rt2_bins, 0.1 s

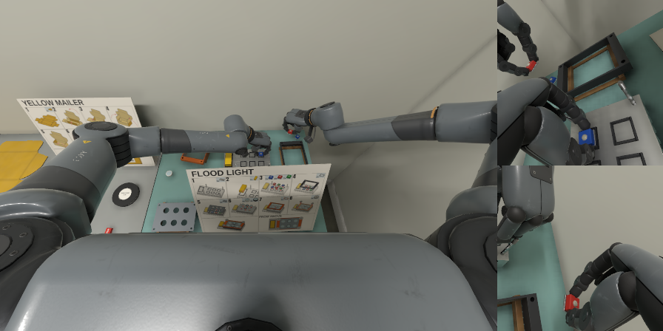R 600 -188 116, 21 -10 -97, 67 74 7, 6, tips 16 30 124, 25 60 125, 6 45 66, -13 42 59. L 524 -57 48, 0 0 -100, -35 94 0, 8, tips 16 -29 124, 25 -63 125, 6 -45 63, -14 -43 56. Base. Head 0 62. Camera 114 0 689, 47 0 -88, 0 -100 0

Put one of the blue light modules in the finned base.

0 128 128 128 128 128 128 255 128 128 128 128 128 128 128 128 128 128 128 128 128 128 128 128 128 128 224 128 128 128 128 128 128 128 128 128 128 128 128 128 128 128 128 128
